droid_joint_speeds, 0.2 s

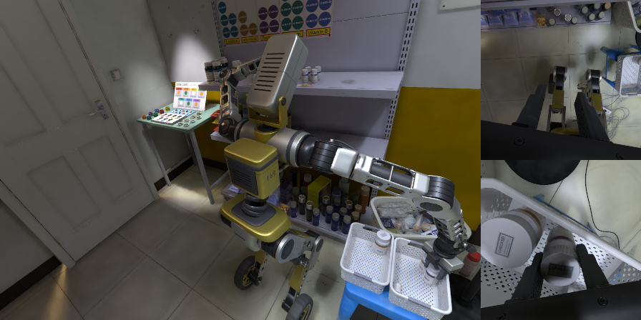R joints 51 70 -118 58 124 -30 7, 264 -585 496, 0 0 -100, -57 -82 0, 42. L joints 132 38 -91 104 -51 105 64, 340 136 1070, 0 0 -100, -12 -99 0, 39. Torso joints 276. Base. Camera -537 -496 1448, 55 65 -53, 69 -71 -15

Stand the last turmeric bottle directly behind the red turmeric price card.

[0.92, 0.81, -0.14, 1.01, -1.18, -0.45, 0.81, 0.70, 0.00, 0.00, 0.00, 0.00, 0.00, 0.00, 0.00, 0.64, 0.000, 0.000, 0.000, 0.00]
